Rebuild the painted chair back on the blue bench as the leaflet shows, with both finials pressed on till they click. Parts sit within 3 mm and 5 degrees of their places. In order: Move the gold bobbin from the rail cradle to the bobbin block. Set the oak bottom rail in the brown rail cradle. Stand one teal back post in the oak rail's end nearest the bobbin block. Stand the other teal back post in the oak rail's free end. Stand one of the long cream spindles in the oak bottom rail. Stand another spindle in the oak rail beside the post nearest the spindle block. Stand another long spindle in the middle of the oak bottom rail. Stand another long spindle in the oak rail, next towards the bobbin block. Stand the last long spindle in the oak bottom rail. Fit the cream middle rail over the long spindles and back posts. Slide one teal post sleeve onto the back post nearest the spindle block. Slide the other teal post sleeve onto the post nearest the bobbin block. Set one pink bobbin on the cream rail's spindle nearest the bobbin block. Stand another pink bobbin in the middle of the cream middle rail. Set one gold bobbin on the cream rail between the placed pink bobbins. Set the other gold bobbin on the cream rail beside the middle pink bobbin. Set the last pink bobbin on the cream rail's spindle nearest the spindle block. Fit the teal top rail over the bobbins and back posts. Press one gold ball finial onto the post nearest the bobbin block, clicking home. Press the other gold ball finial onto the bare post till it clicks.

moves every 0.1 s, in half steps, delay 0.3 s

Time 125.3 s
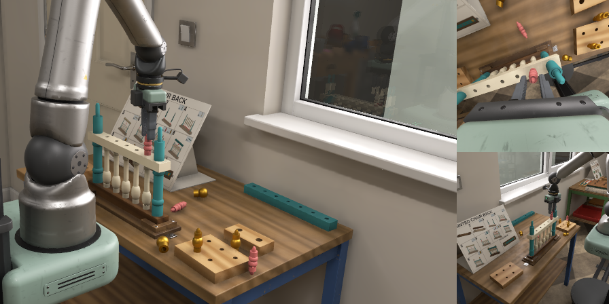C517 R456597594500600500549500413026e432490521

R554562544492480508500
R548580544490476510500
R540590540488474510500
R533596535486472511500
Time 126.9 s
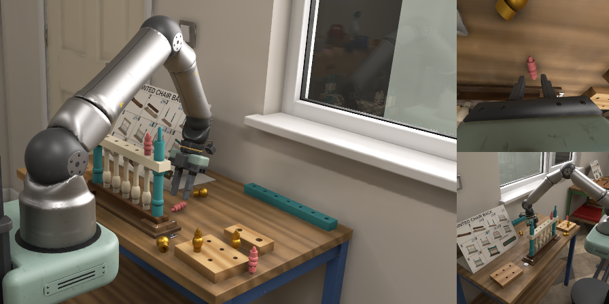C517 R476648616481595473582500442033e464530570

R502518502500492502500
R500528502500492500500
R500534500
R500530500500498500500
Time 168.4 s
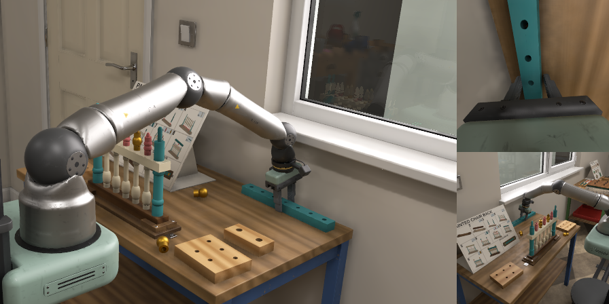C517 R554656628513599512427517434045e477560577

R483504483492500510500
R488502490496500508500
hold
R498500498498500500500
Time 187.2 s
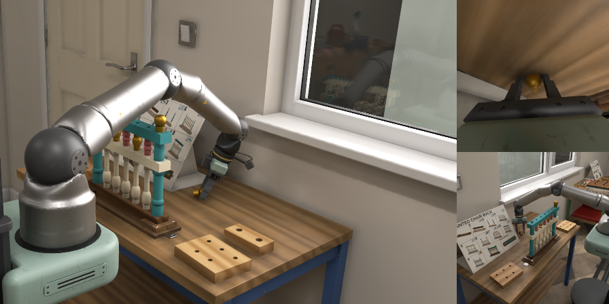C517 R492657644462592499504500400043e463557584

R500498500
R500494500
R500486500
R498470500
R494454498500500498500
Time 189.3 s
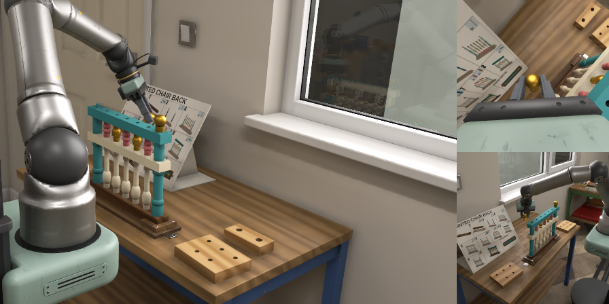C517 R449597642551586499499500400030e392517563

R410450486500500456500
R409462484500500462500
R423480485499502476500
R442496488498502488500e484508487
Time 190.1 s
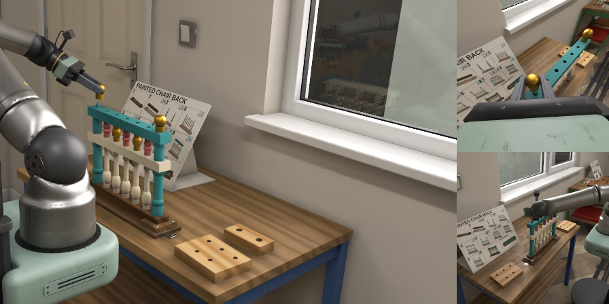C517 R416578637587550500499500400030e360531549

hold
hold
R500506500502500500500
R500512500e504496500
R500514500e504498502
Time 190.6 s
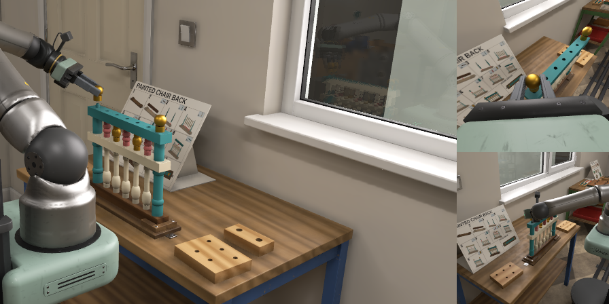C517 R415579637587550499499500400030e360531549

R500512500e502500502
R500510500
R500510500
R500510500
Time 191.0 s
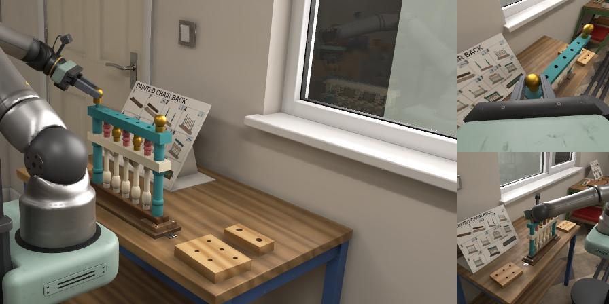C517 R416581637587550500499501400030e361530549

R500510500
R500510500
R500512500
R500514500500500500500
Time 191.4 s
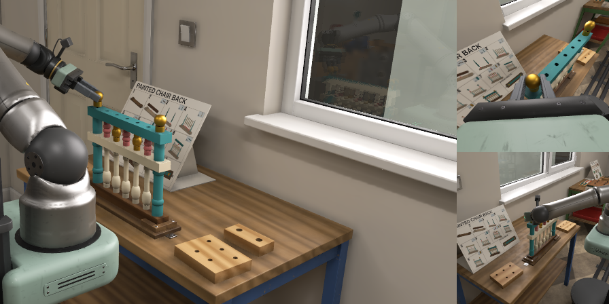C517 R415584637587550500499501400030e360531550

R500516500
R500516500
hold
hold
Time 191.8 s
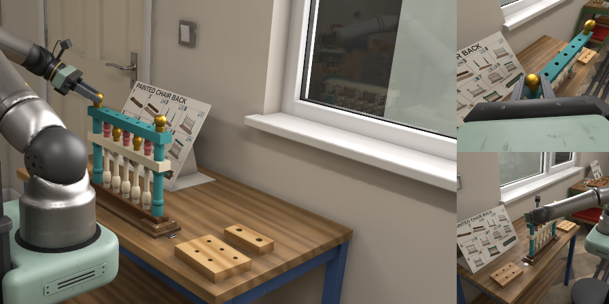C517 R415584637587549500499502400030e360532550

R500508502
R500502502498498502510
hold
R500500500500500502500
hold
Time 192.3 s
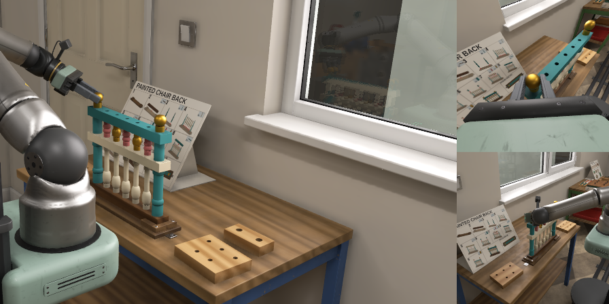C517 R415584637587549500499502400030e360532550

hold
R492496500
R484492499
R470484499e504492496
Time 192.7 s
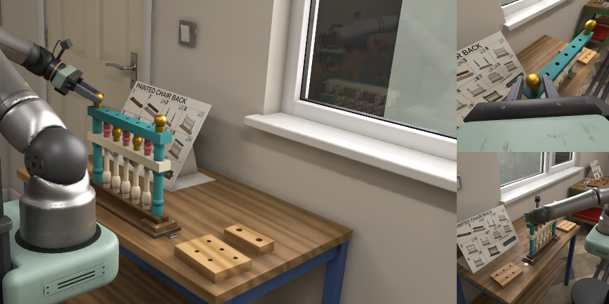C517 R416584637587549500499501400040e360532550

R456474500500500500530
R446454500
R438438500e508486496
R442432500
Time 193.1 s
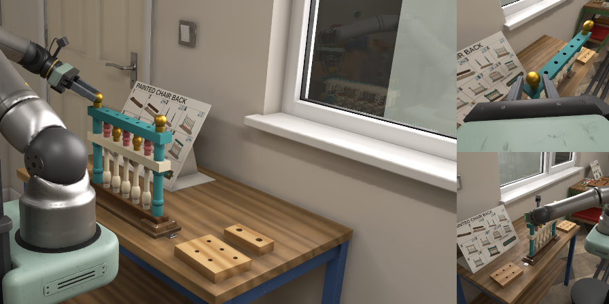C517 R412582637587549500499501400040e360531549

R450436500
R460454500
R476472499
R492488500
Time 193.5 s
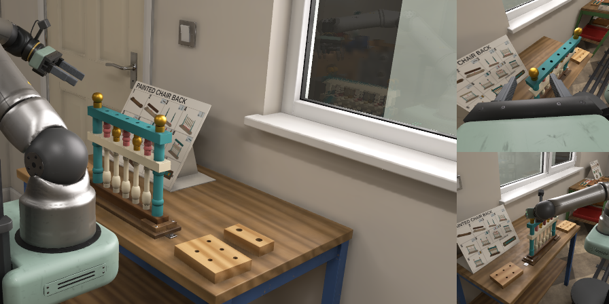C517 R399570637587550500500501400070e361528548

hold
hold
R500502500
hold
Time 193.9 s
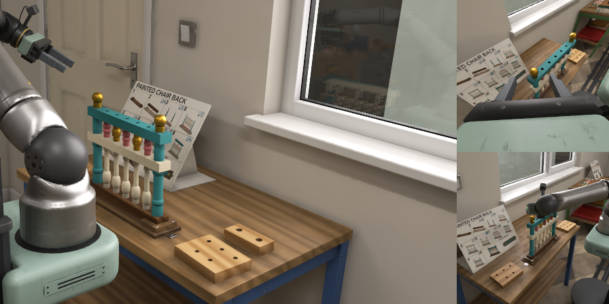C517 R393563637587550500500501400070e362528549

hold
hold
hold
hold
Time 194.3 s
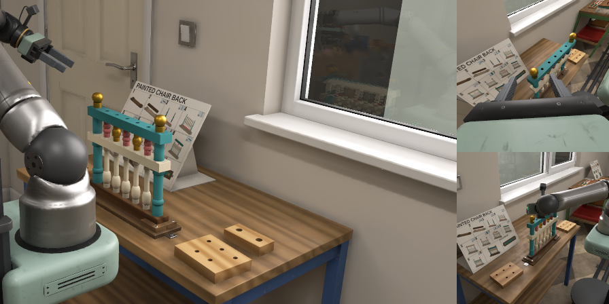C517 R393563637587549500499501400070e362529549

hold
hold
hold
hold
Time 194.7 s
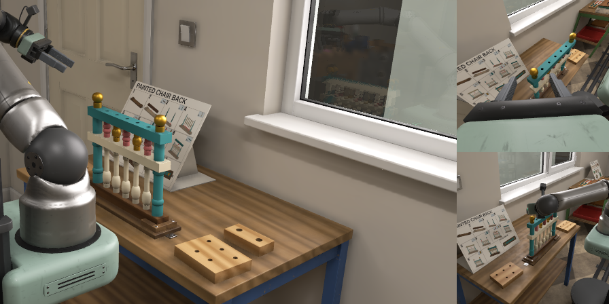C517 R393563637587549500499501400070e362529549

hold
hold
hold
hold
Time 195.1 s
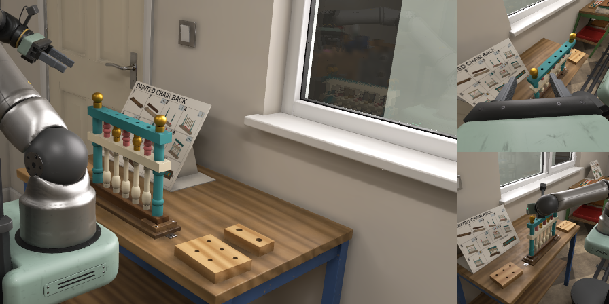C517 R393563637587549500499501400070e362529549

done
